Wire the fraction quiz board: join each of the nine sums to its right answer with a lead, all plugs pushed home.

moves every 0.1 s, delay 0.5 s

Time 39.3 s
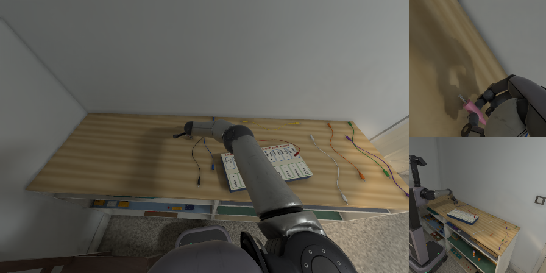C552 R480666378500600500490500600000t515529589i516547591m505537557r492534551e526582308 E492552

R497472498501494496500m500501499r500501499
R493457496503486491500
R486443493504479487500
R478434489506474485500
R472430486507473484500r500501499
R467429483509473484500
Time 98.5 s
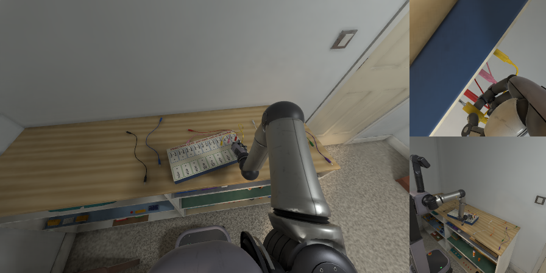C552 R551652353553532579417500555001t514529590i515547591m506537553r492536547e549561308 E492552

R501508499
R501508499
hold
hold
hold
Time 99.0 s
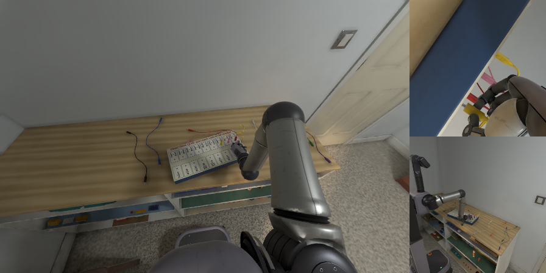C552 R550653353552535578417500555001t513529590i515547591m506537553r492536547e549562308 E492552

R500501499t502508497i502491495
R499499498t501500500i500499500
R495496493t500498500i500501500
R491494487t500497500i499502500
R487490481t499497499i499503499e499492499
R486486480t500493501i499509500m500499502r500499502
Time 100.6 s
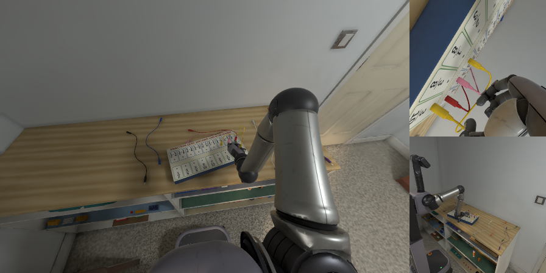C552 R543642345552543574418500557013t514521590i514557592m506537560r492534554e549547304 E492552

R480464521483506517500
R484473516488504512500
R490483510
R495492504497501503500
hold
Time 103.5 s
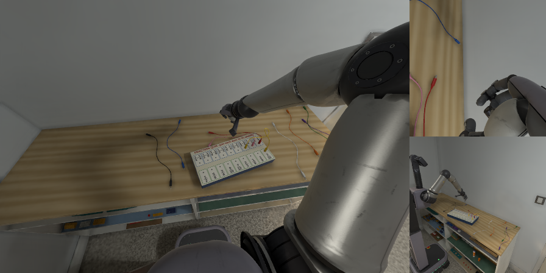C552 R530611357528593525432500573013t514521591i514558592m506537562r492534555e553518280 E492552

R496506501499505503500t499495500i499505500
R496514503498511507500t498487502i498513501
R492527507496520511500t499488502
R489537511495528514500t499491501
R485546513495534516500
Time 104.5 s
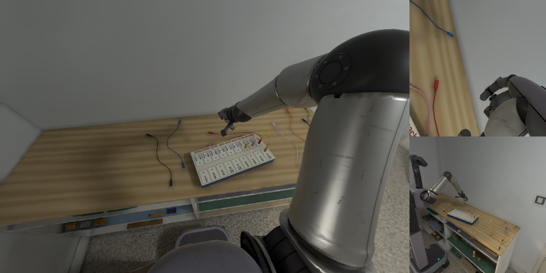C552 R526621360520597515452496588033t513508592i512570593m506537562r492534555e547522286 E492552

R490528506500526505500e447534500
R490525506501521504500e464531502
R490523506501516503500e487525507
R493516504500510502500
hold
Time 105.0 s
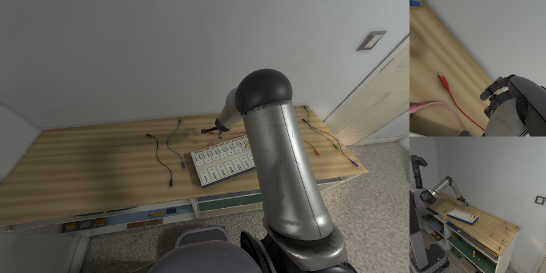C552 R520643365505600501508499600034t512508592i512570593m506537562r492534555e526537298 E492552

R499502500
hold
hold
hold
hold
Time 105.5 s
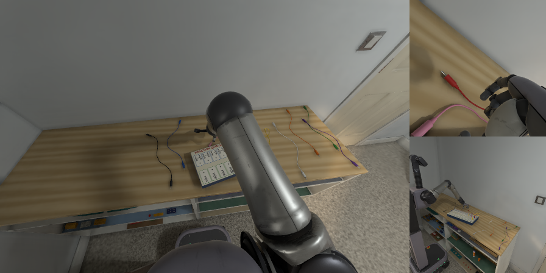C552 R517653367501600500533500594034t512507592i512570593m506537562r492534555e514549300 E492552

R500499499
R501498499
hold
hold
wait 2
R498506505500497500500e507507505
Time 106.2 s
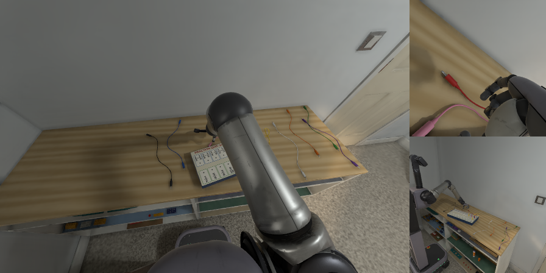C552 R517653368500600500534500594034t512507592i512570593m506537562r492534555e514550300 E492552

R497514510500493500500e513515510
R497523512500489500500e520523515
R498529511500486500500e521527515
R498530507500489500500
R499527504501493500500
R499522501
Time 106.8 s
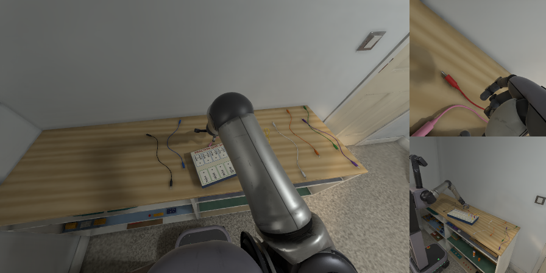C552 R517654369500600500532500595034t512507592i512570593m506537562r492534555e515550301 E492552

R499517500
R500510499500499500500
R499504499500500500500
R494500501500502500500e496504500
R488499503501504500500
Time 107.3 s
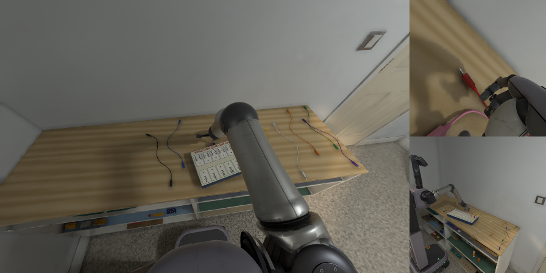C552 R516666372501600500518500598034t512507592i512570593m506537562r492534555e522560306 E492552

R485499507501506500500
R484500509500508500500
R487500511500509500500
R489500513500510500500
R493500515500510500500
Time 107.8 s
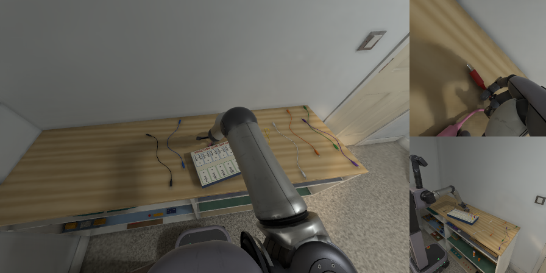C552 R515669373500600500518500598034t512507592i512570593m506537562r492534555e523565307 E492552

R495500517500509500500i500501501
R498499518500508500500t501500500
R499499516500507500500
R499498508
R498495499i501501500
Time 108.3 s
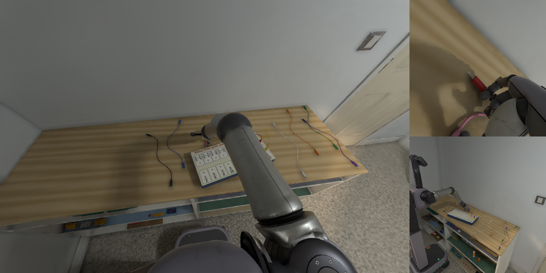C552 R510670377501600501530499595034t512507592i512570593m506537562r492534555e521570307 E492552

R498486496500497500500
R498476496500492500500t500504499i500496498
R499466497501482500500t501513498i501488498
R498462496501475501500i501488499
R498470496501479501500t501506499i501495499
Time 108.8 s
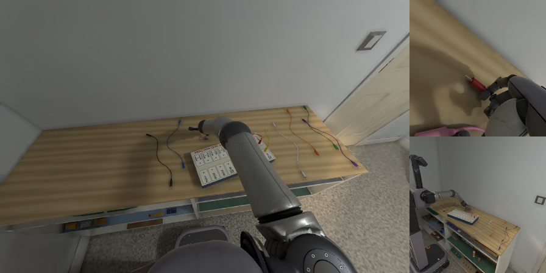C552 R509669383501600500540500592034t513507592i512571593m506537562r492534555e523578308 E492552

Ri500496500
Ri500497500
hold
Rt500503500
Rt500504499i501496498
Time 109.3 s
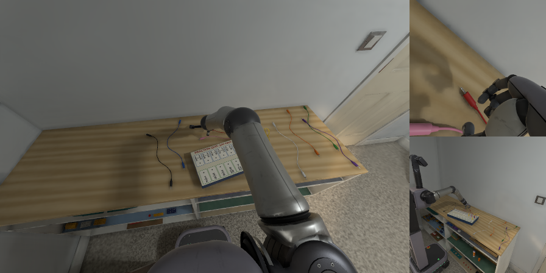C552 R508658382500600501520499598018t514518591i514561592m506537562r492534555e525566308 E492552

Rt500503500i500500499
R498495497501495500500t500503499i501496499
R494483492502482500500t500500501i500502501e495479494
R488473483502470500500e506466492
R481470472501461500500e523464493
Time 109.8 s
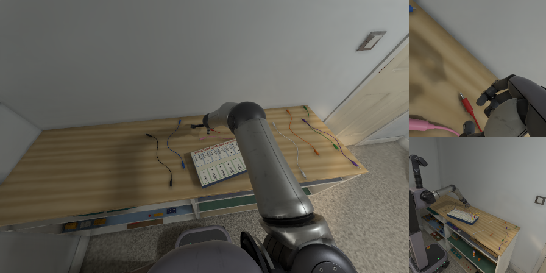C552 R508656382499600501514499599016t514519590i514558592m506537562r492534555e527561307 E492552

R475473463499458500500e538470495
R470479459499456500500e540479496
R468482458500456501500e532484495
R467483457501456501500e523487495
R467485457501456501500
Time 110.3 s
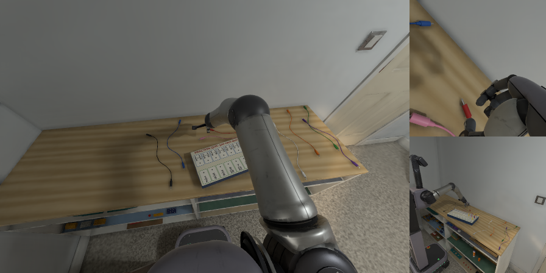C552 R505650379499600503492497600013t514521591i515557591m506537562r492534555e527555306 E492552

R468486457502456500500
R468490458501456500500
R469497458501456500500
R469506460500456499500
R471516463499456499500
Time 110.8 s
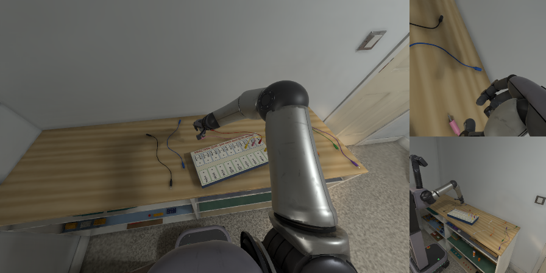C552 R493642362498600502434497575014t514521591i515558591m506537562r492534555e540546304 E492552

R475524468499457498500
R479527473499460498500
R483527477499465497500
R485524480500473498500
R488520484500482498500
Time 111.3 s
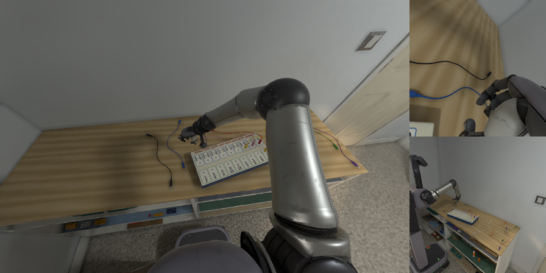C552 R480641345497600502402497521014t514521591i515558591m506537562r492534555e540544303 E492552

R492513489
R497506495500496500500
hold
hold
hold
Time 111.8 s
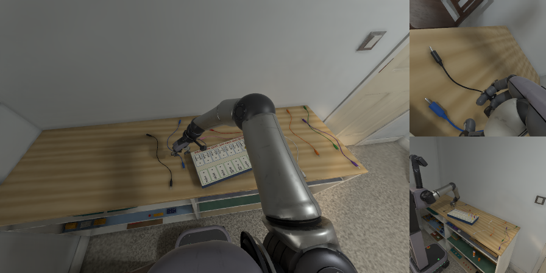C552 R472652335500600500405500469014t514521591i515558591m506537562r492534555e529555306 E492552

R501508496500502500500
R502518493500503500500
R503529491500504500500
R504535491500504500500e500523504
R503534493
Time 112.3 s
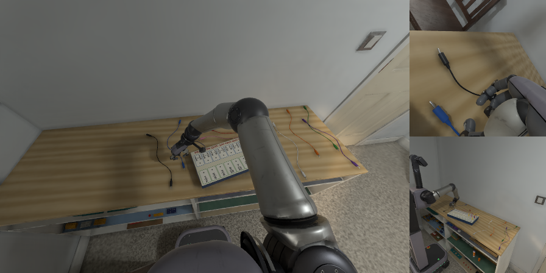C552 R471654333500600500407500464014t514521591i515558591m506537562r492534555e527558307 E492552

R502527496
R500517498
Rt500505499i500496500
R499503499i500495500
R499501499
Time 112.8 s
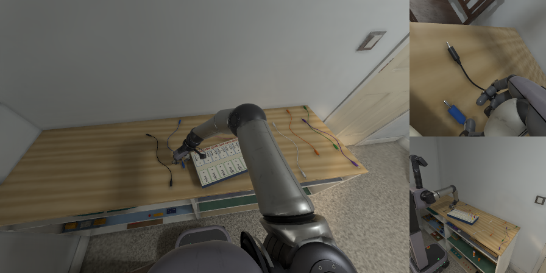C552 R472664330500600500405500468014t514521591i515558591m506537562r492534555e528563308 E492552

R500500499i500495500
R500499499t500501500i500495500
R500498500t500501500
R500497500t500502500i500495500
R500493499t500503500i500495500
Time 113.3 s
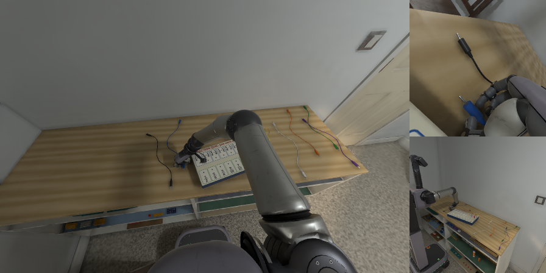C552 R472670330500600500405500468008t514525590i515554591m506537562r492534555e527568308 E492552

R500489499t501502499i501497498
R499490499t501509495i502492494m500500498r500500498
Rt502515491i503487490m500500497
Rt502516491i503486491r500500497
Rt502516492i503485491m500500497
